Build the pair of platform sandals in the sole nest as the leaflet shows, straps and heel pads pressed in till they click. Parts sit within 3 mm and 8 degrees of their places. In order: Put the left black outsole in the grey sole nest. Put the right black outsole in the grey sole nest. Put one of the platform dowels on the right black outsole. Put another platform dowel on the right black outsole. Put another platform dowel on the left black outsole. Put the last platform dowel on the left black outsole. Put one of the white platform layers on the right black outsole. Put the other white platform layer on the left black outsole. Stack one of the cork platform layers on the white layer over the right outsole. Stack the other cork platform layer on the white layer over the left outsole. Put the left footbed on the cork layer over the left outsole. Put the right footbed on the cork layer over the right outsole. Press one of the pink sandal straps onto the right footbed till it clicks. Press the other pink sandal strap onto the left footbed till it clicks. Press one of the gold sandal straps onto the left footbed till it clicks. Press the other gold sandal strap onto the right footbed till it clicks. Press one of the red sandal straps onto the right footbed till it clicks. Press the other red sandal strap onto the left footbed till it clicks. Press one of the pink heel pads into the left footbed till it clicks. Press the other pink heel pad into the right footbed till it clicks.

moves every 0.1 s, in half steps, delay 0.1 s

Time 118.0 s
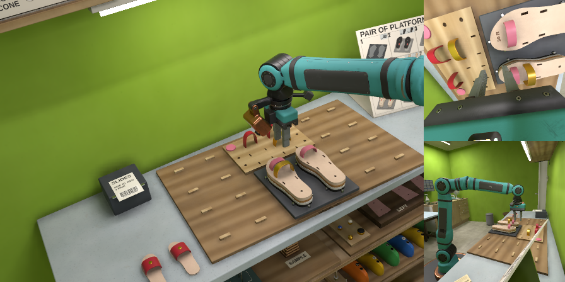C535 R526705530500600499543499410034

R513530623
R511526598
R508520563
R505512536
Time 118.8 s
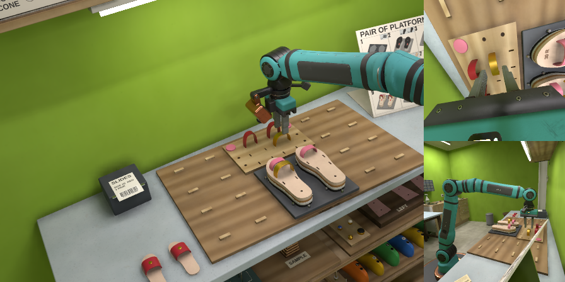C535 R529711553500600500543500410034

hold
R501506498
R501516498
R501524498
R501524498
R501520498
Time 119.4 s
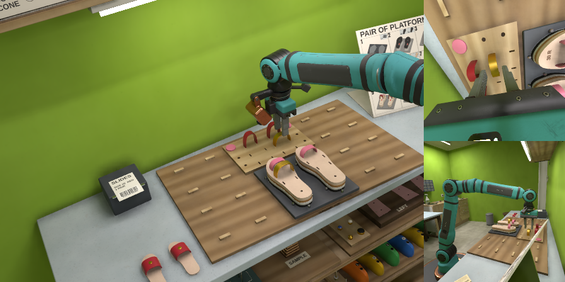C535 R529714553500600500543500410034

R501512498
R501506498
R501502498502500501466
hold
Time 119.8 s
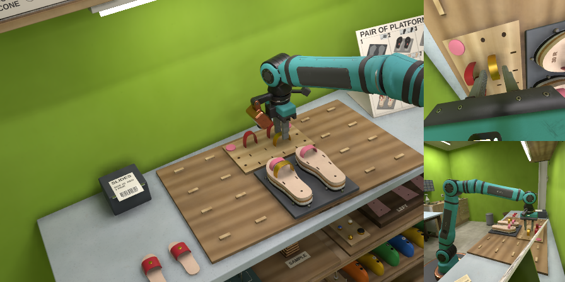C535 R529717553500600500543500410034

hold
R501498498500500500500
R501496498
R501492498
R501486498
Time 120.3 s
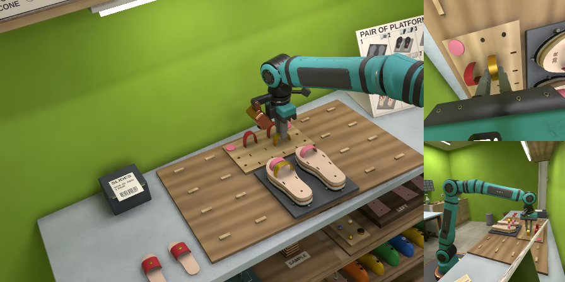C535 R529717552500600500543500410017

R501476498
R502468496
R509452480
R521440459
